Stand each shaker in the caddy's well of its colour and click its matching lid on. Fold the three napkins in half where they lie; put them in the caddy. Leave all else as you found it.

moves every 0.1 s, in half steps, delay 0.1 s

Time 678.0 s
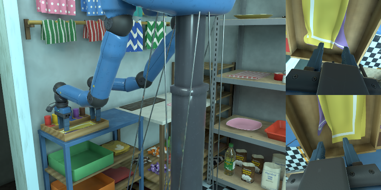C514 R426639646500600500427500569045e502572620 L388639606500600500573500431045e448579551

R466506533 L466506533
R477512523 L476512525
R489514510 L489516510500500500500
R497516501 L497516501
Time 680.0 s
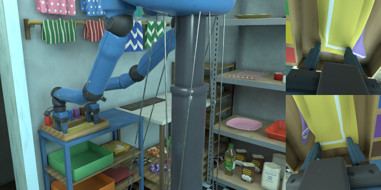C514 R421647650500600500427500569066e492563624 L384647611500600500573500431061e441574557

R508510497501500498505 L505510493500500500505
R509510495 L505510493
R509510495 L505510493
L505510493
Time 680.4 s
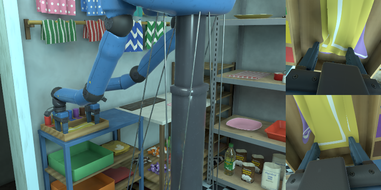C514 R422647649500600500428500569070e493565624 L384647610500600500573500431065e442574557

hold
hold
hold
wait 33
L501510498498500499500
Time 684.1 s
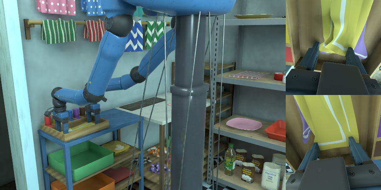C514 R422647649500600500427500569070e494565623 L385647610500600500573500431065e442575556

L501512498
L501512498
L501514498498502499504
L500514500
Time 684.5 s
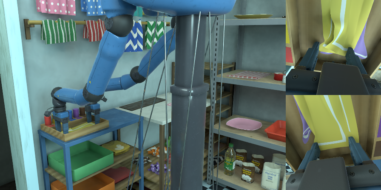C514 R422647649500600500427500569070e494565623 L385647610501600500573499431066e442574557

R503510499 L497514501500500500509
L497514503
L497514501498500499504
L497514503
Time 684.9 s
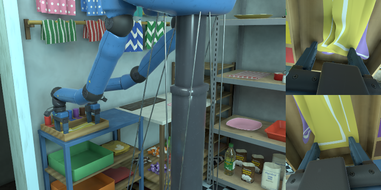C514 R422647649500600500427500569070e494565623 L384647610501600500573499431077e441574557

L497514501500500500505
L497514503
L497512501498500499504
L497512503
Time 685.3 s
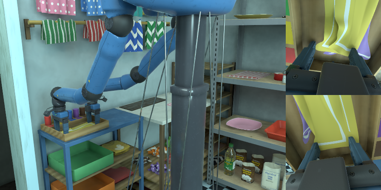C514 R422647649500600500427500569070e494565623 L383647611501600500573499431085e440573558

L497512501
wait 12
L498512499
L498510499
L499504502500500500500
L499496502
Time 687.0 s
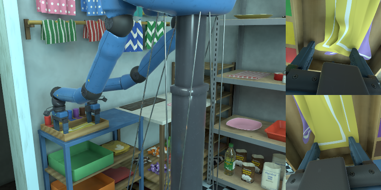C514 R422647649500600500428500569070e494565623 L383647612501600499573499431086e440572559

L499486502502500501500
L500478500502500501494
L500476500
L501478498500500500480
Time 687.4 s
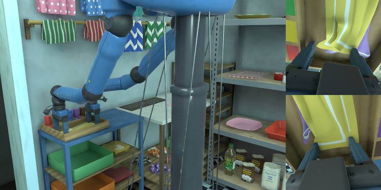C514 R422647649500600500427500569070e494565623 L383644612500600500573500431086e441573558

L507482494
L510488491500500500483
L514496489
L512502488500500500484
